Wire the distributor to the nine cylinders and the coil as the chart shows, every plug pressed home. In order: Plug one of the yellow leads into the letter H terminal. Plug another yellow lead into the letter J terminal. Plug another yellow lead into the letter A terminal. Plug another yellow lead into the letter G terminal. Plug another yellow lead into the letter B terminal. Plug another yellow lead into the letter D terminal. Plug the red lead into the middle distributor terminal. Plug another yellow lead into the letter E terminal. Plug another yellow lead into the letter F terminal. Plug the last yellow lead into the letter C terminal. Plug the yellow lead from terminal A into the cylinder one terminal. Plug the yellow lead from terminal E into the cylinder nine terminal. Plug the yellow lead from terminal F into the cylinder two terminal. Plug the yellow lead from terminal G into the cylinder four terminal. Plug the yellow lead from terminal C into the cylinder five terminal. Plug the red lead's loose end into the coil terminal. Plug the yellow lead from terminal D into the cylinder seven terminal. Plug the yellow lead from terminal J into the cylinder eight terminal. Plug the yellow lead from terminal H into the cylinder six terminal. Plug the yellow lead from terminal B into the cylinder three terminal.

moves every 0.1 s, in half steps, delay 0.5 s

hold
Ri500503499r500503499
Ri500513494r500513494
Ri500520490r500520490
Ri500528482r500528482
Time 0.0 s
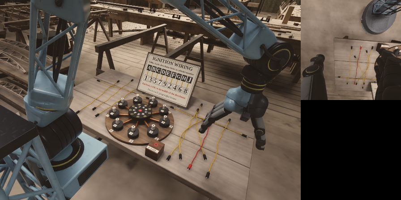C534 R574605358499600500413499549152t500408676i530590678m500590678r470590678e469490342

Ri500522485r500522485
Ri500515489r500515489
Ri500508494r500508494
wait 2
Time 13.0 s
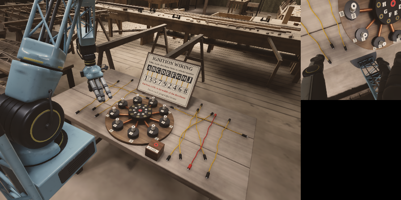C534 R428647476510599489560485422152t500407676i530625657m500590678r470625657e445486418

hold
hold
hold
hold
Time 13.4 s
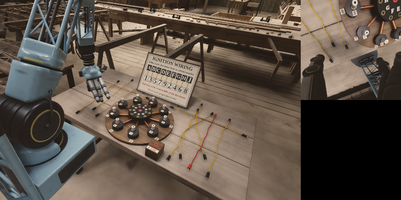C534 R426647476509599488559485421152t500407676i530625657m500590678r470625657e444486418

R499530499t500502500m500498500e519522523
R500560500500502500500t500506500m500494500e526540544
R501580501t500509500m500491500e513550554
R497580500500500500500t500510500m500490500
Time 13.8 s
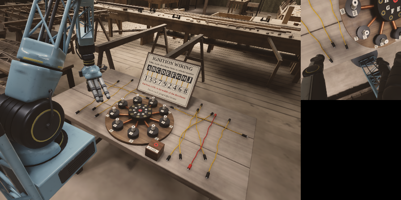C534 R426647476509599488559485421152t500407676i530625657m500590678r470625657e443486418

R496574499t500510499m500490499
R500566500t500509499m500490499
R500554500t500507500m500489500
R500540497t500506500m500489500
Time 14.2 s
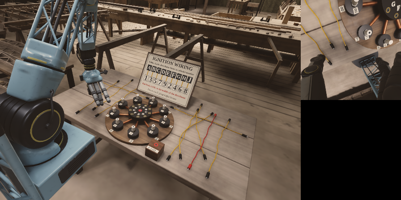C534 R426655476509599488558485420151t500411676i530625657m500586679r470625657e446490423

R500524497t500506500m500489500
R501512499t500507500m500489500
Rt500508500m500489500
R500500500t500508499m500488500
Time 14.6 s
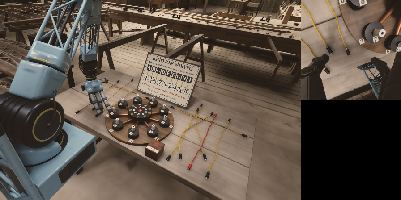C534 R425671476509599487559485420126t500423676i530625657m500573678r470625657e446500434

Rt500509499m500488499
Rt500509500m500488494
R500500500t500509500m500488489
Rt500509500m500489485
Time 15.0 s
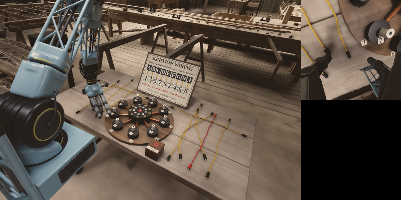C534 R425676476509599488559485420107t500430676i530625657m500560678r470625657e446504438

Rt500510500m500490488
Rt500510499m500490493
Rt500510494m500490497
Rt500511489m500491499
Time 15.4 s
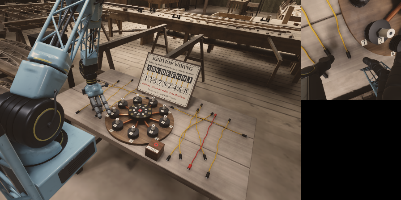C534 R425676476509599488559485420082t500439676i530625657m500544675r470625657e446504438

Rt500511484
Rt500511487m500495500
Rt500510492
Rt500508497
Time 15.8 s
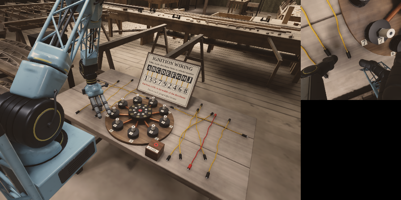C534 R425676476509599488559485420058t500450675i530625657m500531661r470625657e446504438

Rt500506500
Rt500505501
Rt500506501
R500508500t500503499i500499501m500496498r500499501
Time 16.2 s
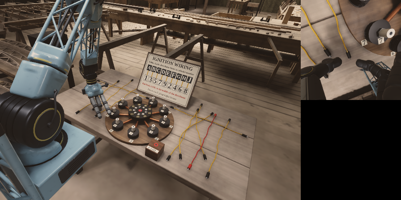C534 R425676476509599488559485420038t500463661i530625657m500524660r470625657e446504438

R499524499499502501500t500502500i500499500m500500499r500499500
R499540499t500501499m500498499
R499548499497504503500t500502500i500501499m500502501r500501499e497534528
R497546500e494534528
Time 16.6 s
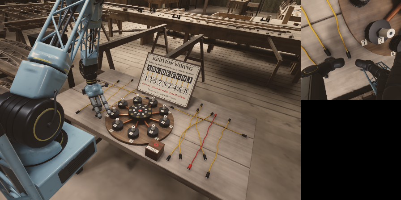C534 R425676476509599488559485420027t500472658i530625657m500522660r470625657e446504438

R497542500t500501500
R499534499
R501526499
R501516499
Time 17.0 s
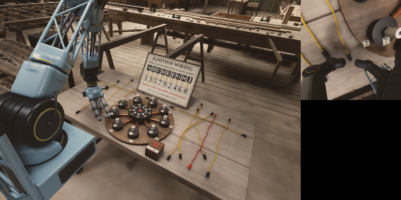C534 R425682476508599487558485420023t500474658i530623658m500520659r470623658e446508441

hold
Rt500498503
hold
Rt500497504
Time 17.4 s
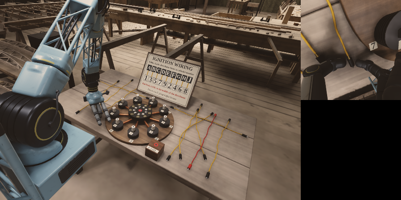C534 R425690475507599486557484419023t500476658i530625656m500522660r470625656e445515446

Rt500497505
Rt500501503m500496500
Rt500503503m500495500
Rt500503502m500495500
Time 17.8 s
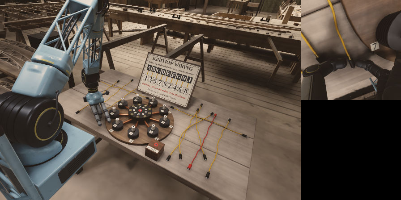C534 R424690476506599487557486419021t500477655i530625656m500522660r470625656e444515446

R504512496m500495500
Rt500502502m500495500
Rm500499500
Rt500500501i500498502m500495497r500498502
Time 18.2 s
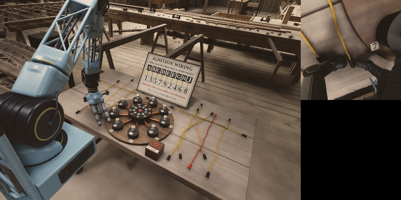C534 R424690476506599487557486419021t500477656i530625656m500521660r470625656e444515446

R504508493t500506498i500494505m500486491r500494505
Rt500511494i500493506m500477484r500493506
R501506496t500513494i500493506m500477485r500493506
R501502499t500515493i500492506m500478486r500492506
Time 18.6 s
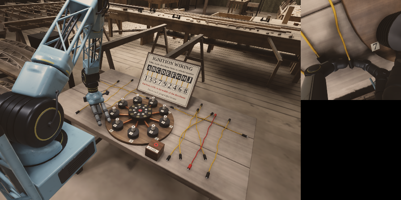C534 R424690476506599487557486419012t500481656i530625656m500515661r470625656e445515446

R501496499m500478487r500492506
R501486501t500515493i500492506m500477486r500492506
R501470507i500492506r500492505
R504454513i500492505r500492505
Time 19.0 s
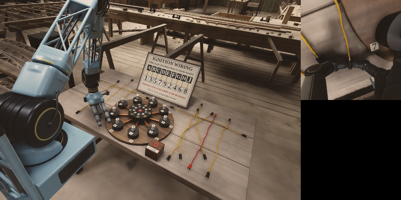C534 R425691476506599487557486419007t500481655i530622659m500512658r470621660e445515446

R507444519i500492505
R508434526i500492505r500493504
R511424534i500492505e518462464
R513412543500500500500i500492505e513458459
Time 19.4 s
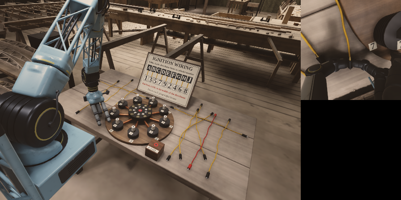C534 R425688476507599486557484419006t500483656i530615665m500512659r470611668e445515446

R513402548501502499500i500493504r500497501e509456458
R515394553503502497500e502456456
R517392553504504493500t500515491r500498501
R516392554506504492500r500496501
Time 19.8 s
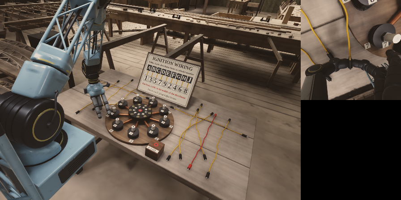C534 R426676481507599486557485419006t500483656i530606671m500512659r470603673e449508440

R516392554509506489500
R517394555510508487500
R517398555510508485500
R520402558512508483500
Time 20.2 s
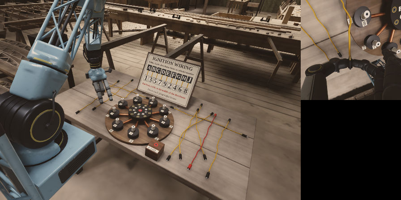C534 R429654491509599488556485418006t500483656i530598675m500512659r470598675e450498431

R523404561512510480500e461478485
R524406563513510479500e458484491
R524408563513510476500
R527410563513512476500
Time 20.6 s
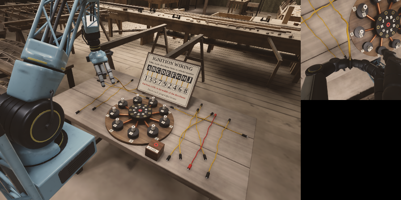C534 R433634502515599493551486415006t500483656i530598675m500512659r470594676e447490422

R527408563515512475500
R527410563513514473500
R524410563512514472500
R526412564513514471500
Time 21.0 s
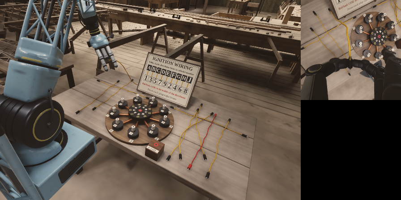C534 R439611516529596501543488410006t500483656i530598675m500512659r470594676e439485418

R526414561512514469500
R523418556510514468500i500499500m500477486
R519426551510514468500
R508448531509514469500
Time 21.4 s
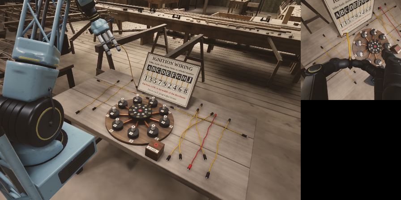C534 R445591530546589505532489406005t500483656i530598675m500512659r470594676e433485420

R493476501508514470500t500515490i500498501
R478510471506514469500
R468540447506514469500
R470562432505514468500e446502499
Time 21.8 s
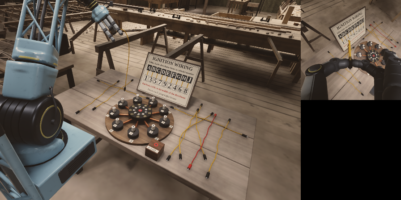C534 R450572542564577506520491402005t500483656i530597676m500512659r470594676e426490426

R479572423503516469500
R482578420502516470500
R486584419501516472500
R489586419499516470500
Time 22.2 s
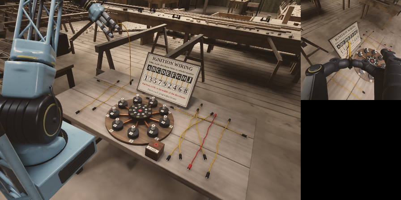C534 R449569541579561502508493401005t500483656i530595676m500512659r470594676e418493431

R487586418498516472500
R486586416498516474500
R487588415498516474500
R492588416498514477500
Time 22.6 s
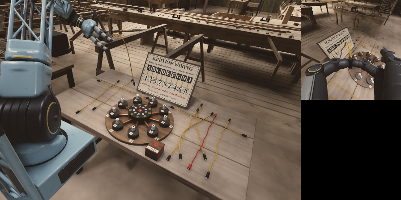C534 R444583525590543495496496400005t500483656i530595677m500512659r470594676e409494431

R494588422496514479500
R506588425496512482500
R518592432496512484500
R529592435496510487500
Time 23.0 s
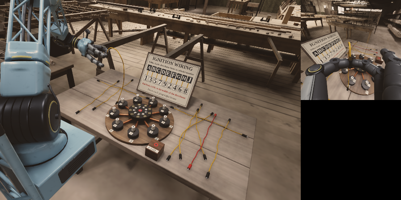C534 R441600507596524485485498401005t500483656i530595677m500512659r470594676e401501437

R539590437497508489500m500478487
R541578439499506493500
R538564444499506496500
R529556455
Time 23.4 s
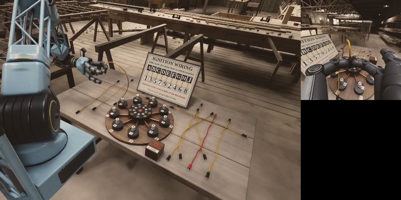C534 R441618491597509477477499403005t500483656i530595677m500512659r470594676e394513445

R517556472500502500500
R509556486
R504556493
R503552497
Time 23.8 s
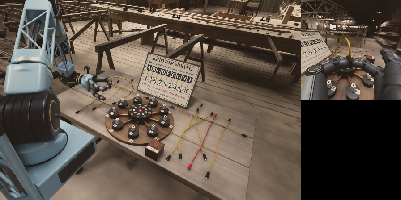C534 R449636477596501472472500404005t500483656i530595677m500512659r470594676e393527453

R501546499
R500532500
R500514500
hold
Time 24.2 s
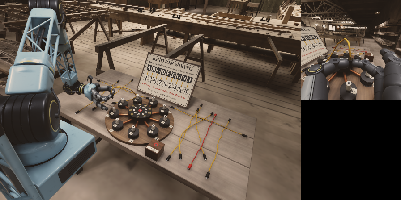C534 R452648472596500471471500404005t500483656i530595677m500512659r470594676e393536458

Rt500516489m500478488
hold
R500500500
R500504500
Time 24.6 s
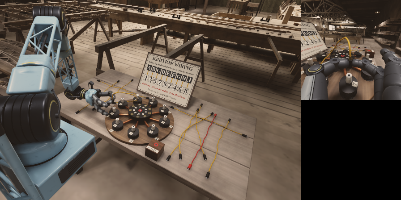C534 R453657472596500471471500404005t500483656i530595677m500512659r470594676e393544461

R500510500
R500514500
R500512500
hold
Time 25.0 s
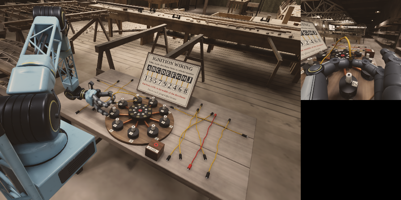C534 R453657472596500471471500404005t500483656i530595677m500512660r470594676e393544461

R501504499
hold
hold
hold
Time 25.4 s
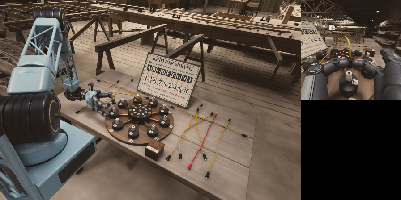C534 R453659472596500471471500404005t500483656i530595677m500512660r470594676e393546462

hold
R501504501501500499500
R504508501506500497500
R504512501
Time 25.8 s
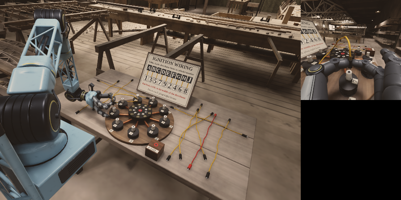C534 R453660472596500471471500404005t500483656i530595677m500512660r470594676e393547462

R503510500
R503508500
R501508501
R500510500
R500512497
R501512499
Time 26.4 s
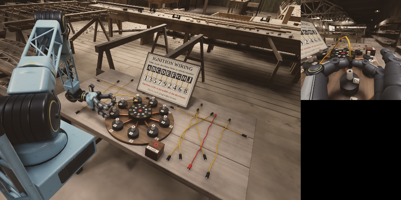C534 R453661472596500471471503404005t500483656i530595677m500512660r470594676e392549462

R500514500
R500514500
R500512500
R500508500
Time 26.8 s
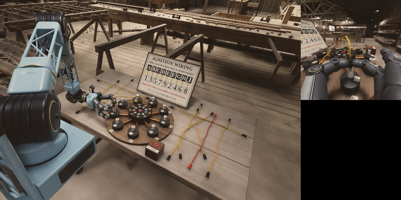C534 R453663472596500471471503404005t500483656i530595677m500512660r470594676e392551463

R500506500
Rt500516487m500479488
hold
hold
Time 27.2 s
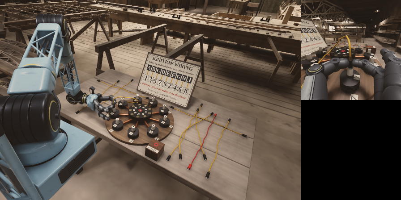C534 R454665472596500471471503404005t500483656i530595677m500512660r470594676e392553463

R499502501t500509494m500488495
R499500501t500500501m500499500
R500500500t500499500m500500501
R500500500501500501500m500500499
R500500500503500506500t500499499m500500499
R500500500504500510500t500498500i500502499m500501499r500502499
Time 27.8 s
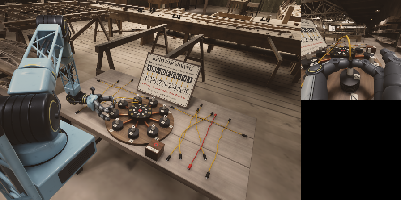C534 R454666472596500471471503404005t500483656i530595677m500512660r470594676e392553464

R501498499505500517500t500494499i500504498m500505499r500504498
R504498499505498523500t500492501i500516491m500511499r500516491
R503498500508498528500t500492501i500522487m500511500r500520489
R501500499509500533500t500495501i500522486m500507500r500517490
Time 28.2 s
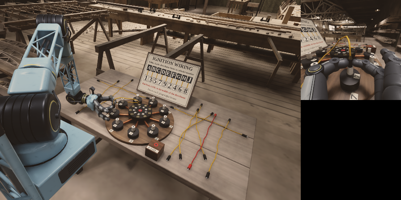C534 R453666472596501471471503404008t500482657i530595677m500513661r470594676e392553463

R501498499511500537500t500498501i500514489r500515490
R504498499511500543500i500507494r500510492
R504498499512498547500i500505496r500508494
R504498499513500548500
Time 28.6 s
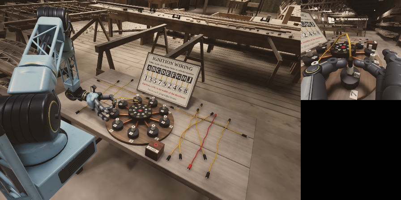C534 R454666472595512472471503404017t500478656i530599674m500518660r470599673e396545462

R504498499515500550500r500502498
R506498500513500551500
R504498499513500551500i500501499
R504498499513500551500i500501499r500501499
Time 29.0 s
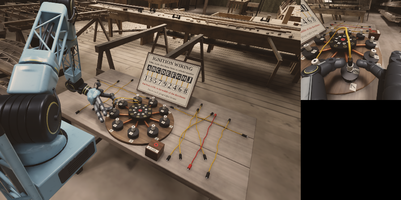C534 R454667472587542475471502404028t500473658i530619662m500524660r470621660e407529457

R504498499512498550500
R504498499513500548500
R506500500513500546500
R506500500512500541500
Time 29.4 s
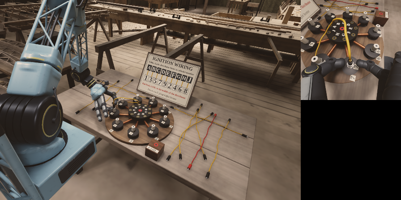C534 R454667472567572481471502404028t500473658i530624658m500524660r470624658e423511447

R506500497509500538500
R504502499508500534500
R504502499508500528500
R503502500507500524500
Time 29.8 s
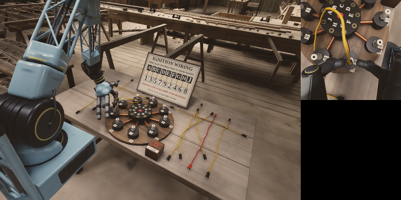C534 R454667472542590488471501404028t500473658i530625657m500524660r470625657e442500434

R501502499504500521500
R503502497503500517500
hold
R500500500501500504500
